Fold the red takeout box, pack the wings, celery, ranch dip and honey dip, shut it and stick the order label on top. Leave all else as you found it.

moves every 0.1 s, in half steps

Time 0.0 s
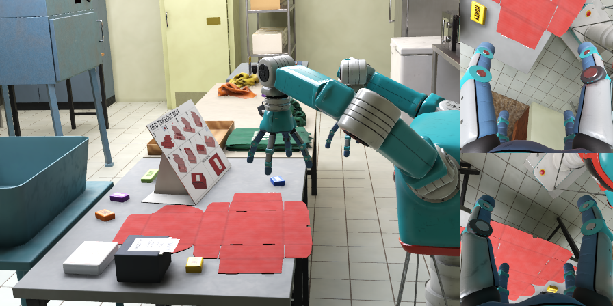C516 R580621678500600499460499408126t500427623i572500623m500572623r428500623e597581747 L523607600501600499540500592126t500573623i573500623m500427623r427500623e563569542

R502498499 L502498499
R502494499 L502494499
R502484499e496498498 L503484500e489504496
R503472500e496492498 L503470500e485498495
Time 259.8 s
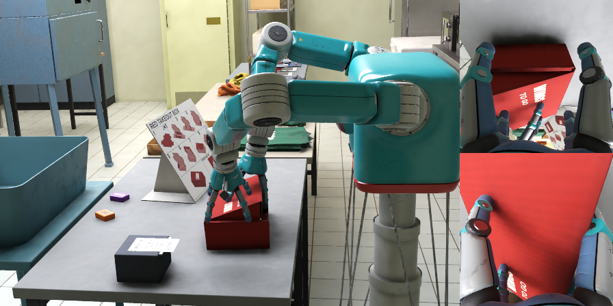C516 R503652670478598500567515427126t500427623i572500623m500572623r427500623e530550719 L492645630503594534426525438126t500572624i573500623m500427623r427500623e513560552

Rt500517505
Rr520500506 L501502502
Rr520500505 L505510506500498500500
L508516509500496500500
L507518505
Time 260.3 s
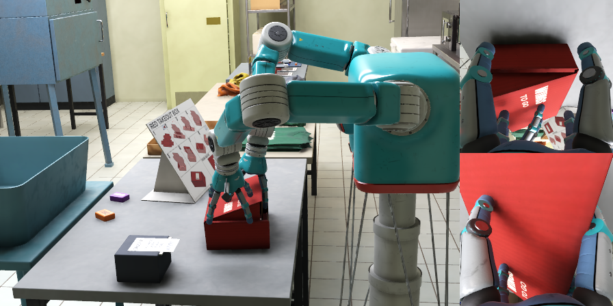C516 R503652670478598500566515427126t500427623i573500623m500572623r427500623e530550719 L493647631502594534427525437126t500572624i573500623m500427623r427500623e513561554

R505508503i494500502m500497502r520500505 L504516502
R510500502 L503510500
R518490503t500517504e503490503 L500504500498500501500
R528480502e505482503
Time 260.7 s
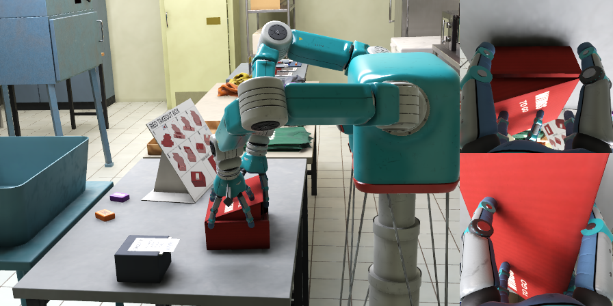C516 R504651670479598501567515427126t500433625i571500624m500572624r433500625e530548719 L493650631502594534427525437126t500572624i573500623m500426623r427500623e512562554

R533474501t500511502m500497501 L503500500
R531468500499500496500t500504501i497500501r507500502 L504502499
R520464502500500494500t500495499i503500499m500502499r501500500 L506504500
R500460503501500483500t500488497i504500498r488500497 L507512499
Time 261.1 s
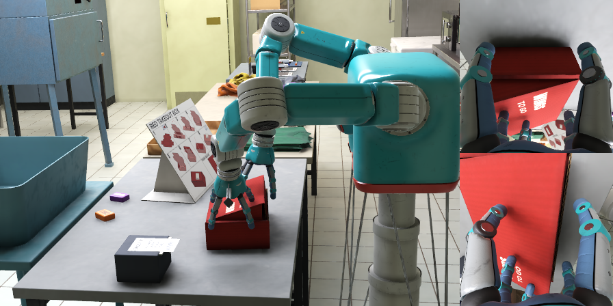C516 R510645670482598501567513427114t500441627i568500625m500569625r445500628e532543721 L494651631502594534427524436126t500572624i573500623m500427623r427500623e512562554

R483466504499498474500t500487497r484500496 L507516499
R471484503497498479500t500491497i503500499m500502499r486500496 L507518499
R466502500500498487500r492500497 L507520499m500501500
R466510500500498494500t500498499i501500500 L507520499e497506508
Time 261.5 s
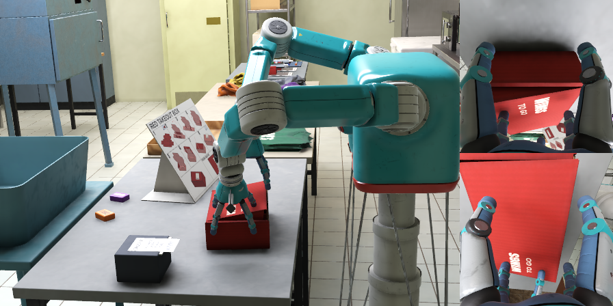C516 R504641671497600500569502427126t500429623i572500623m500572623r430500624e531548726 L495655631502594534427524436126t500572624i573500623m500427623r427500623e512565555

R472512501e494520492 L504520499
R484506500500500500500 L503518500
L504516499m500502501
R502498499500500500500 L504514499
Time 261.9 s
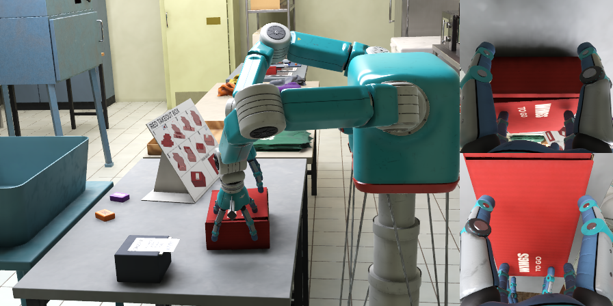C516 R500643671498600500569501428126t500428623i573500623m500572623r428500623e530550724 L495659631502594534427525437126t500572624i573500623m500426622r427500623e511566556

L503512500
L503508500m500503501
L503504500
L502504499
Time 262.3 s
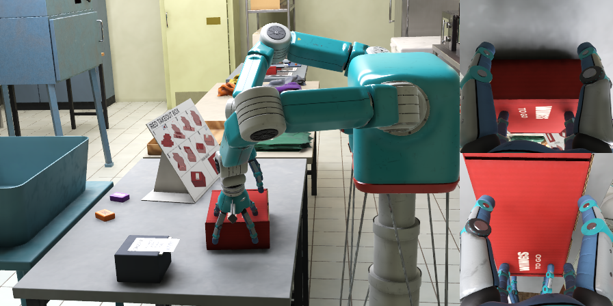C516 R500643671498600500569501428126t500428623i573500623m500572623r428500623e530551725 L496661631501594535427525437126t500572624i573500623m500427623r426500622e511568556

Lr502500501
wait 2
Lr503500502
Lm500503502
Lr504500502
R500496500
L501502502
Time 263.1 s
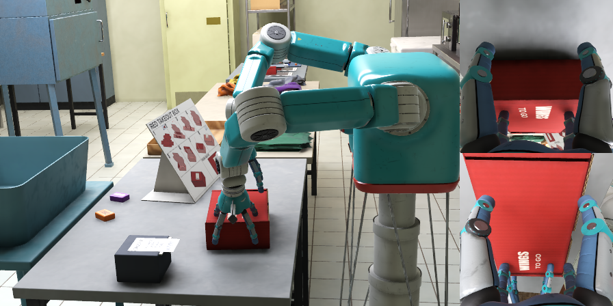C516 R500643671498600500569501428126t500428623i573500623m500572623r428500623e530551725 L496661631501594535427524437126t500572624i573500623m500427623r426500623e511568556

Lm500503501r504500502
R500498500
Lr505500502
R500516500500500503500 Lr505500501
R500538497
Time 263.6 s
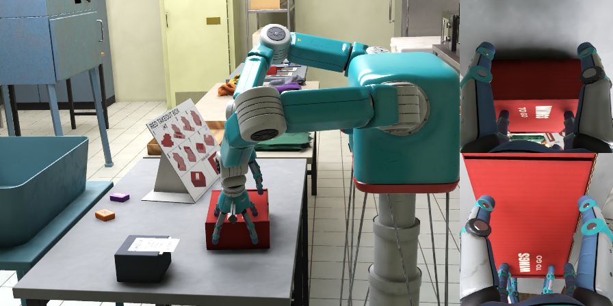C516 R500646671497600500569502428126t500428623i573500623m500572623r428500623e529551724 L496661631501594535427524437126t500572624i573500623m500427623r426500623e511568556

R500544497501498504500 Lr505500501
R499536498
R500526497500500503500
R502520499 Lr506500502
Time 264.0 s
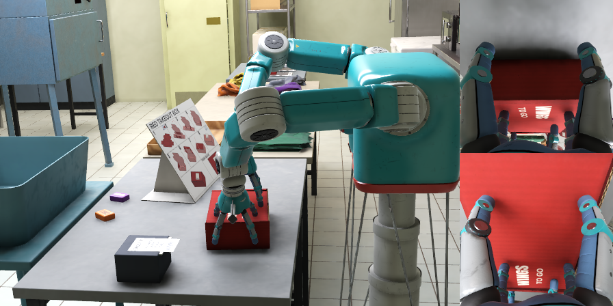C516 R499653670495600500570504428126t500428623i573500623m500572623r428500623e528557722 L496661631501594535426524437126t500572624i573500623m500427623r427500622e511568556

R503512500e498506491
hold
R500498500 Lr506500503
hold
Lm500503500
